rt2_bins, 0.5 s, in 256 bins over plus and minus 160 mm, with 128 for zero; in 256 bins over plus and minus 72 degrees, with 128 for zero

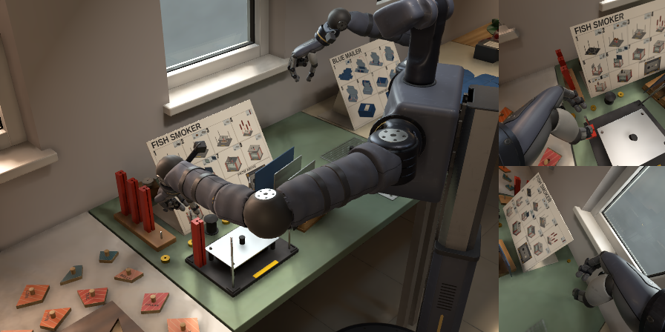R 440 -380 333, 0 0 -100, 98 17 0, 22, tips 15 28 125, 24 65 125, 6 66 126, -10 40 66, -22 39 60. L 566 247 196, -32 -29 -90, -89 42 18, 36, tips 15 -21 125, 23 -72 125, 7 -73 125, -10 -40 66, -21 -39 59. Base. Camera -15 1307 1062, 31 -79 -53, -94 -35 -1

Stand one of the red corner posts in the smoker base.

0 128 128 128 128 128 128 196 128 128 128 128 128 128 128 128 128 128 128 128 128 128 128 129 134 137 132 124 155 149 128 128 128 128 128 128 128 128 128 128 128 128 128 128 128 128 128 128
